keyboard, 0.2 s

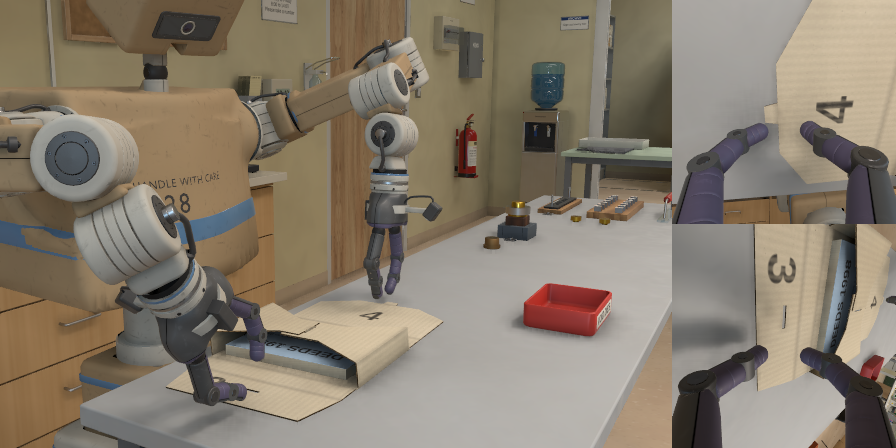R -97 294 727, 32 74 58, 35 -67 65, 29, tips 0 -23 146, 0 23 146. L 74 306 1096, -5 99 -9, -47 -10 -88, 29, tips 0 23 146, 0 -22 147. Base. Camera 338, 0 19 98, 100 0 0

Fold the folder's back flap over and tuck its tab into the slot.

R> a3 f1 s3 L> d5 f2 w3 x1
